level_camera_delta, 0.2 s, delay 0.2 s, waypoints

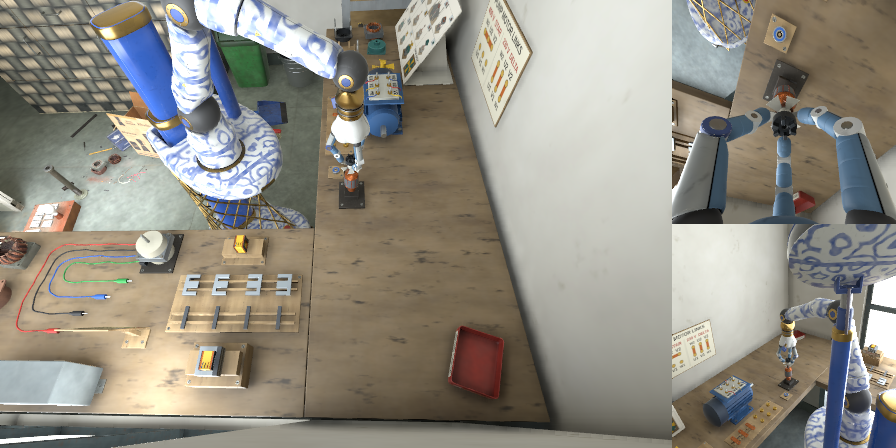R 5 642 586, 0 100 0, 99 0 -13, 37, tips 0 -27 147, 23 13 147, -23 13 147. Base. Camera 812, -5 86 51, 100 5 0

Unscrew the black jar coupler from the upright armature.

R501500500500601500501t500500499i500500500m500500500 B500500500
